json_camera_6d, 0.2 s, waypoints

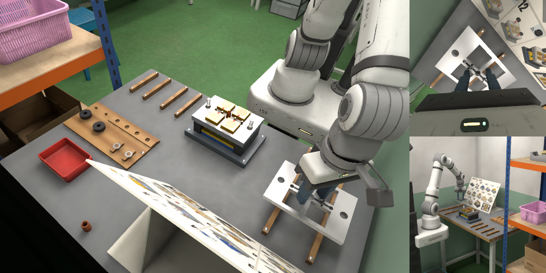R 216 117 508, -5 67 74, -96 16 -22, 37. Camera 545, 6 -67 -74
{"arm": {"position": [0.216, 0.117, 0.508], "rotation": [0.262, 0.724, -0.638, -0.964, 0.159, -0.215], "gripper": 0.037}}

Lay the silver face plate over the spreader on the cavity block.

{"arm": {"position": [0.204, 0.082, 0.501], "rotation": [0.262, 0.723, -0.639, -0.964, 0.158, -0.215], "gripper": 0.000}}
